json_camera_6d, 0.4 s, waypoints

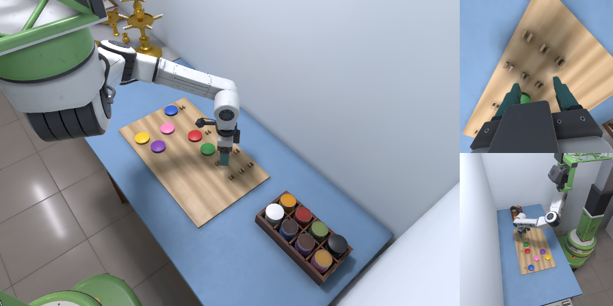R -16 3 1109, -3 63 78, -7 78 -63, 68. Base. Camera 935, 3 -63 -78
{"arm": {"position": [-0.016, 0.003, 1.109], "rotation": [0.997, 0.074, -0.022, -0.072, 0.776, -0.627], "gripper": 0.068}, "base": [0.000, 0.000, 0.000]}

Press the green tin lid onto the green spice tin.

{"arm": {"position": [-0.080, -0.039, 1.159], "rotation": [0.997, 0.076, -0.021, -0.072, 0.777, -0.625], "gripper": 0.068}, "base": [0.000, 0.000, 0.000]}
